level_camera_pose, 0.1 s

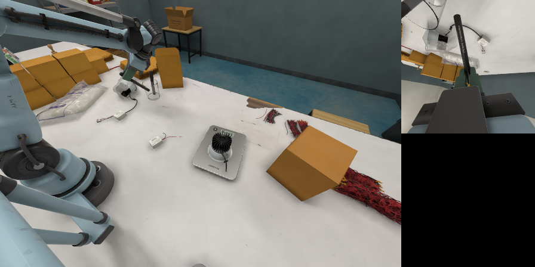R -308 268 547, -70 71 8, 21 31 -93, 12. Camera 463, 0 76 65, 100 0 0
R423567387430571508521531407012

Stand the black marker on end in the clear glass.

R424563394421561512508529405000
